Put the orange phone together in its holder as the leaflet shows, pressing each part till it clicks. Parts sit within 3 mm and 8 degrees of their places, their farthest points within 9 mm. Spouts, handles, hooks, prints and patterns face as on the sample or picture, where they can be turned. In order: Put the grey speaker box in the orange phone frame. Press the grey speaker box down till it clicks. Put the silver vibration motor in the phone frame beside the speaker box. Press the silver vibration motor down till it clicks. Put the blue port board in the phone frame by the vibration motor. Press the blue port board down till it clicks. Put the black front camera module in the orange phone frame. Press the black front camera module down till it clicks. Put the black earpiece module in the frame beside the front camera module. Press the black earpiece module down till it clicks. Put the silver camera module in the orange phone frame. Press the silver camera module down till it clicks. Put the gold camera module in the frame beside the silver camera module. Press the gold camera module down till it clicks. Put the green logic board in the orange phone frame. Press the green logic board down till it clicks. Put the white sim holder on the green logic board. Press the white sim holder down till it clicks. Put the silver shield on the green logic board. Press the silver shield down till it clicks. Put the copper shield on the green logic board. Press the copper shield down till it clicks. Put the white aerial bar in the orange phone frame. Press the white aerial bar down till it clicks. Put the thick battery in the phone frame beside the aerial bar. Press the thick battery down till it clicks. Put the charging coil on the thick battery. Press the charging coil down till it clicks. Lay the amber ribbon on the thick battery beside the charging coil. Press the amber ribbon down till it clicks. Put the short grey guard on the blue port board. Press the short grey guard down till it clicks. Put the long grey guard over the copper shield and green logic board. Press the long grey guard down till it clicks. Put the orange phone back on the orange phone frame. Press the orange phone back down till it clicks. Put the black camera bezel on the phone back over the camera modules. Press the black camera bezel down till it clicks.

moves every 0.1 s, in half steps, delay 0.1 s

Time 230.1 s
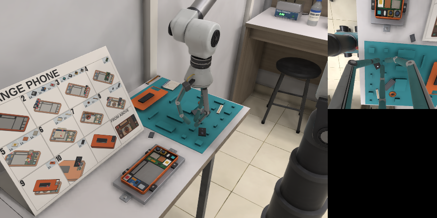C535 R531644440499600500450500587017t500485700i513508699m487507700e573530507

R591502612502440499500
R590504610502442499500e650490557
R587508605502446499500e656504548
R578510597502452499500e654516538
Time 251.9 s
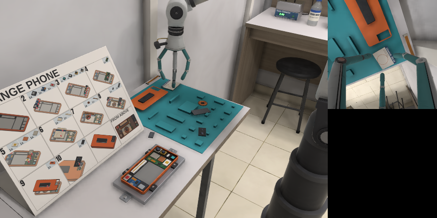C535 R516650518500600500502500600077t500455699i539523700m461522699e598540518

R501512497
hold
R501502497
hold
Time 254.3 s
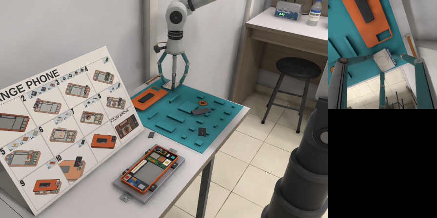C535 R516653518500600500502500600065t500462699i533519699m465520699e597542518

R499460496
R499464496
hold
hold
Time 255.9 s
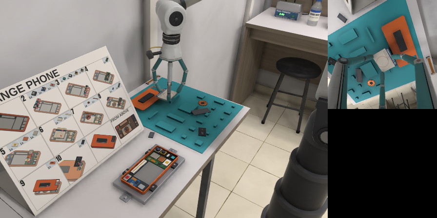C535 R510644483500600500505500600065t500462699i533519699m465520699e586537514

R478494348499504498500
R478496348
R478496350498504501500e416506441
R478498350e417508436
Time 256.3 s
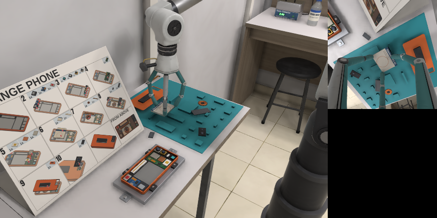C535 R506644456500600500507500600065t500462699i533519699m465520699e573538507

R479498349
R478498348500504500500
R478500348
R477500349500504500500
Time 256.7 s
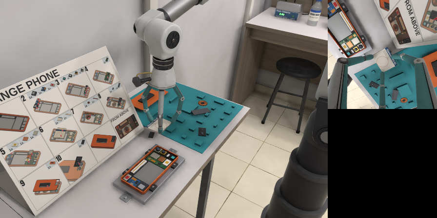C535 R503644435500600500508500600065t500462699i533519699m465520699e559539495

R477502349
R478502350
R479504357499504503500
R482504367
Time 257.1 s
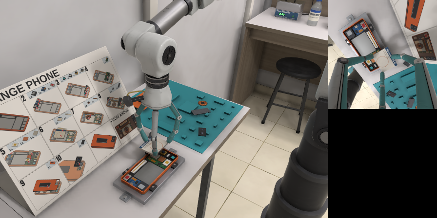C535 R498644408500600500510500600065t500462699i533519699m465520699e546543479

R484504392
R489504420
R494502453500500500500
R499500477
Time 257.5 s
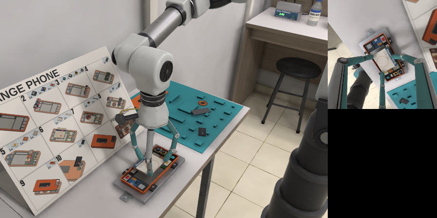C535 R496645391500600500511500599065t500462699i533519699m465520699e539545465

hold
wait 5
R500500500
hold
hold
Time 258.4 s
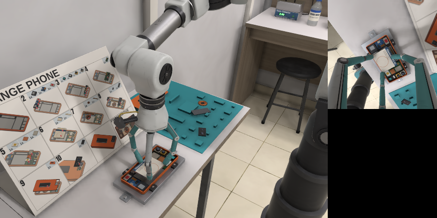C535 R495646389500600500511500599065t500462699i533519699m465520699e538546463

R502498499
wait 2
R501508497
R501520497
R501522497
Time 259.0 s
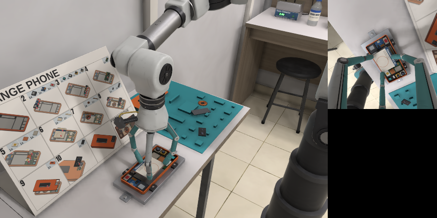C535 R495646390500600500511500599065t500462699i533519699m465520699e538546463

R501516497
hold
hold
hold
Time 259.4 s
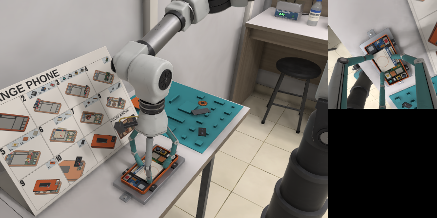C535 R495649390500600500511500599065t500462699i533519699m465520699e538548462

hold
Rt500510498i486492497m515491497
Rt500504500i493496499m508495499
Rt500498500i501501500m501500500
Rt500495500i504503500m498501500
Rt500495500i505503500m497502500
Ri504502500
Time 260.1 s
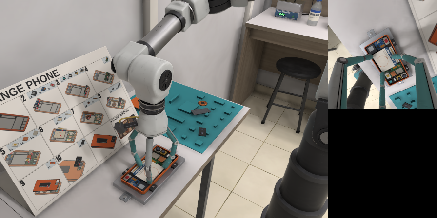C535 R495649390500600500511500599068t500460699i535520699m465520699e538548462

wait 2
R502498499
R502492499
R501490497m498500500
R501488497t500501500
hold
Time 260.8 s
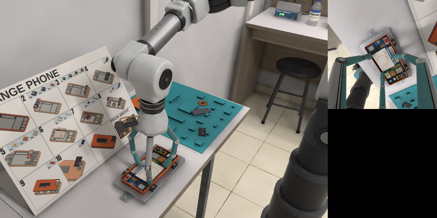C535 R495649389500600500511500599073t500457699i537521699m463522699e538548462

hold
Rm501500500
hold
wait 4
R492498506t500505500i495497500m505497500
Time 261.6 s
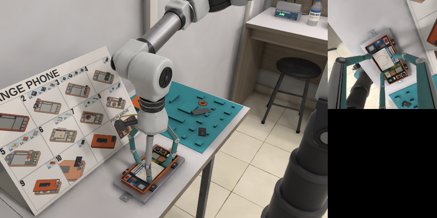C535 R495648389500600500511500599073t500457699i537521699m463522699e538547462

R482498512t500511500i490495500m509494500
R475498517t500511500i490494500m510494500
R472498519t500509499i489494498m511493498
R472498519t500501500i499499500m501500500
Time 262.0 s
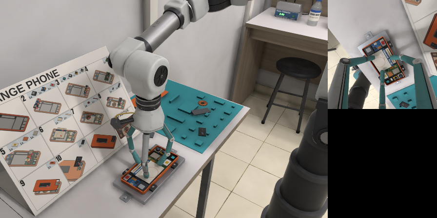C535 R493648392500600500511500599051t500468699i528516699m472516699e538547463

R472498519t500504499i495497499m505497499
R472500519t500499501i502501501m498501501
R470500520
R469498519
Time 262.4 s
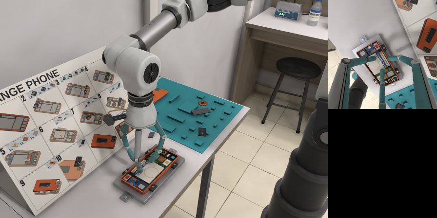C535 R488648395500600500511500599045t500471699i525514699m476514699e539547463

R471500518
R481506511
R491512504
R497512499
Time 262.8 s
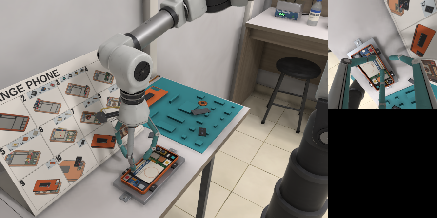C535 R484648398500600500511500599048t500469700i526515699m474515699e539548463

hold
R503504498
R505500497
R507500495
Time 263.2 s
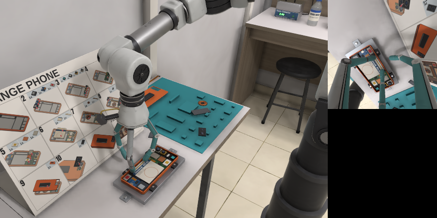C535 R483650398500600500511500599048t500469700i526515699m474515699e539549462

R507498495
hold
hold
R501492497
R502486496
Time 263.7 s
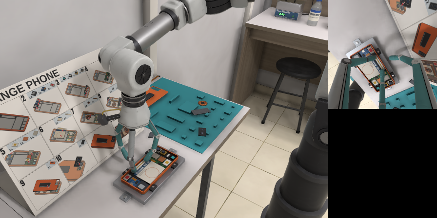C535 R484650398500600500511500599048t500470700i526515699m474515699e539549463

R520486484
R539490468
R557496456
R559498452
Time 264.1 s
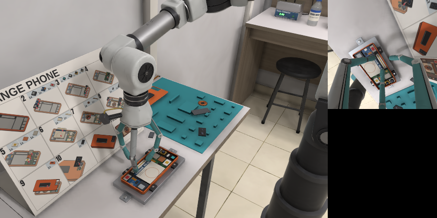C535 R487648396500600500511500599048t500470700i526515699m474515699e539548463

R546504464
R526508478
R510520490
R504528495
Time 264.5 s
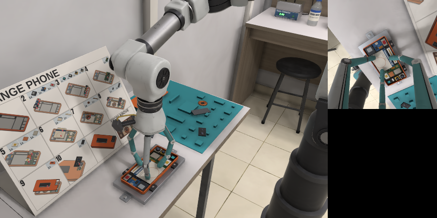C535 R494649390499600500511500599048t500470700i526515699m474515699e538548462

R503534498
R503542498502500499500m499500501
R503544501i500499501
Rt500502500i497497501m503497501
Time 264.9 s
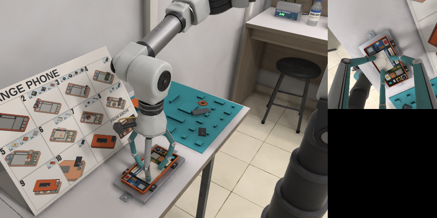C535 R494650389499600499512501599048t500471699i527516698m474516698e538549462

Rt500509499i489492499m510492499
R503542501t500516496i480487495m520487495
Rt500522494i472483492m527483492
Ri478485494m520487494
